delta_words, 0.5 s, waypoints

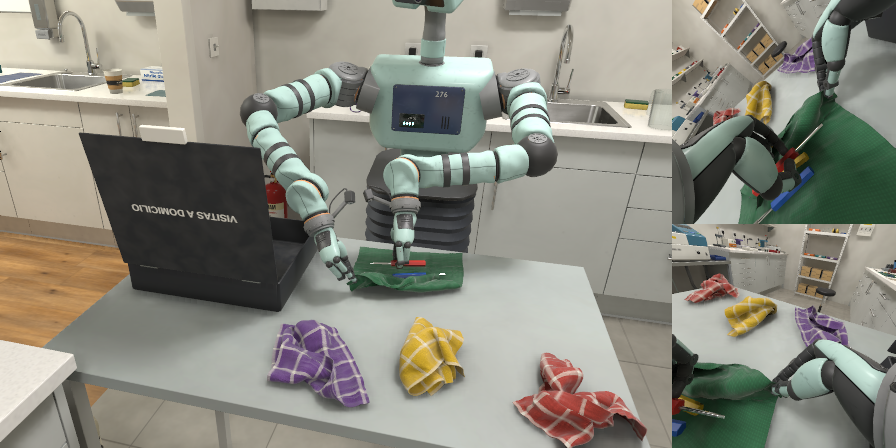R 40 557 912, 58 82 -1, -15 9 -98, 0, tips 10 35 105, 14 42 105, 5 38 53. L 140 557 963, -4 100 0, -6 0 100, 3, tips 16 -27 91, 16 -48 92, 5 -38 54. Base. Camera 598, 0 43 90, 100 -1 0

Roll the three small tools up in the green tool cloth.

R right 1 open 1t504517494i502485493m500500500 L right 1 close 3t500496498i501505498m500500500 B500500500
